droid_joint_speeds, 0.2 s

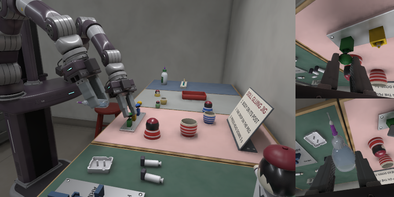R joints 7 28 8 78 12 40 -25, 618 -227 146, 46 8 -88, -18 98 -1, 38. L joints -26 44 6 73 -1 21 1, 630 -82 61, 52 -25 -81, 42 91 0, 23. Torso joints 553. Base. Camera 995 -635 324, -45 84 -30, 88 47 1

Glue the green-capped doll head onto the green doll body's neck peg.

[0.00, 0.00, 0.00, 0.00, 0.00, 0.00, 0.00, 0.61, 0.00, 0.01, 0.01, 0.00, 0.00, -0.02, 0.00, 0.80, 0.000, 0.000, 0.000, 0.00]
